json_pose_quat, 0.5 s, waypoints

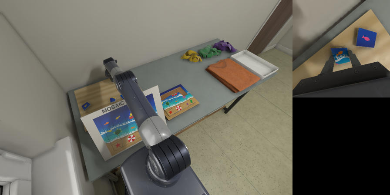R 803 -27 823, 26 -9 -96, -35 -94 -1, 46. Base. Head -29 53. Camera 8 118 1590, 53 -29 -80, -48 -88 0
{"arm": {"position": [0.803, -0.027, 0.823], "rotation": [0.022, 0.974, -0.178, 0.137], "gripper": 0.046}, "base": [0.000, 0.000, 0.000], "head": [-0.504, 0.921]}

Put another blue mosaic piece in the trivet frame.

{"arm": {"position": [0.804, -0.027, 0.839], "rotation": [0.022, 0.974, -0.178, 0.136], "gripper": 0.040}}
